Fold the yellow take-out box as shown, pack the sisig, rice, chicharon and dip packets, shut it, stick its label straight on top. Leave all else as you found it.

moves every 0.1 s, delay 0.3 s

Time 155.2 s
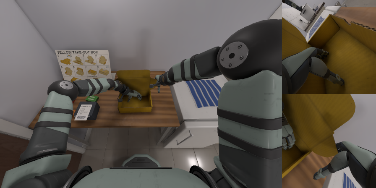C552 R526623363499600509486491599080t513489603i518590604m503589605r489590602e545525289 L485660360503600498402503478081t513511603i518411604m504411604r490410602e425574309 E500552

R487503483503497500500i501497501 Lm499497502
R484503487503497500500i501497501
R481502492503496501500 Lm498497502
R479502498503496501500i501498501
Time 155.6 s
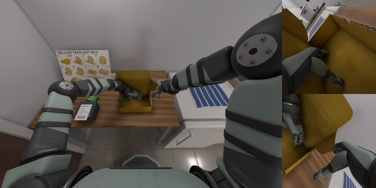C552 R525623353497599514482486597080t513489603i517591604m503589605r489590602e546521286 L485660361503600498402503478081t513511603i518411604m504412604r490410602e425575309 E500552

R479502505503496501500 Lm498496501
R480501510503495501500
R483501514503495501500i502500500
R486501516502496500500i503502500 Lm498495501
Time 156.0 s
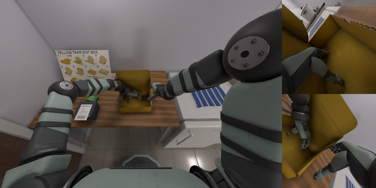C552 R516624350496598519477480595080t513489603i516588604m503589605r489590602e539522285 L485660361504600499402503478081t513511603i518411604m504412605r490410602e425575310 E500552

R488501520502497500500
R492500515500498500500i503504499 Lt500499500m497495501
R503496493497497500500
R510492471494495499500i501504498 Lm497495501
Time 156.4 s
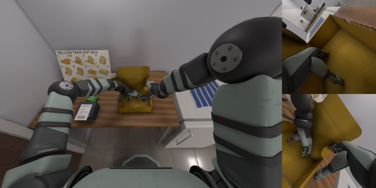C552 R509625355494597522472477593080t513489603i517586605m503589605r489590603e538524288 L485660361504600499402503478081t513511603i518411604m504412605r490410602e425575310 E500552

R511488462492492497500 Lm497495501
R507488465491490496500
R504494481i499502499 Lt499499500
R502499495 Lm497495501
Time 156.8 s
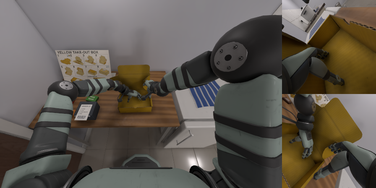C552 R509622350494598517465482592080t513489603i519588605m503589605r489590603e542520283 L485660360504600499402503479081t513511603i518411604m504411605r490410602e425575309 E500552

Ri499502499 Lt500499500
hold
Lm497495500
Lt500499500
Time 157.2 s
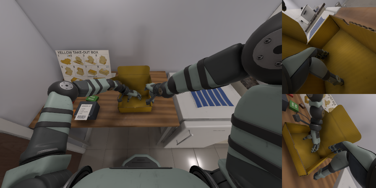C552 R510620342496599510458489590080t513489603i519587605m503589605r489590603e544517280 L485660361504600499402504479081t512510603i518411604m503411606r490410602e425575310 E500552

R503501502 Lt501498500m497495500
R503502503
R503501503 Lt501496501m497495500
hold
